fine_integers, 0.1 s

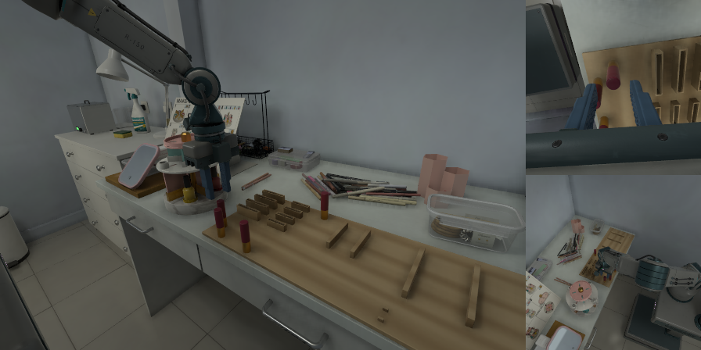R 522 50 105, 1 -1 -100, 100 -10 1, 36. Base. Camera 177 -368 349, 72 59 -37, 61 -79 -7
52158,4972,10538,23215,21037,-7,3599,0,0,0

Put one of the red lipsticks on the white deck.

52137,4880,7948,23230,21029,-25,3599,1,1,2
